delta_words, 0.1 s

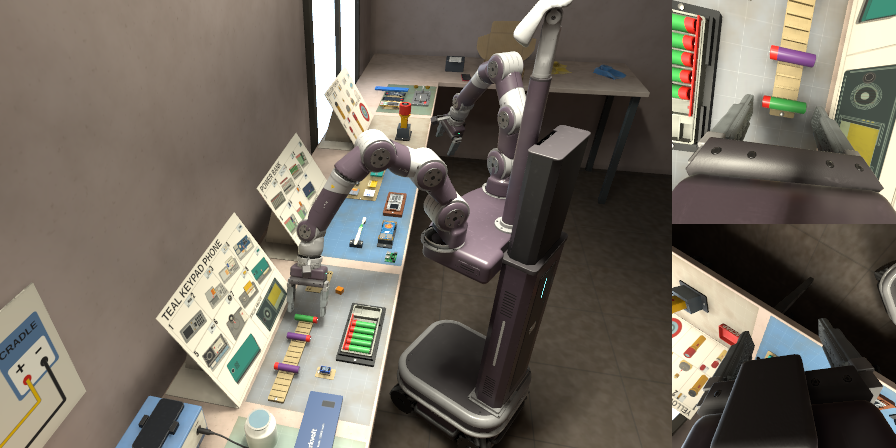R 427 850 1825, -13 91 38, 33 40 -85, 94. L -103 952 985, -9 90 -42, -97 1 22, 82. Base. Camera 1795, -1 56 83, 100 2 0

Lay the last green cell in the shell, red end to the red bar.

R right 0 L left 1 down 12 near 6 tipaway 0 B500500500
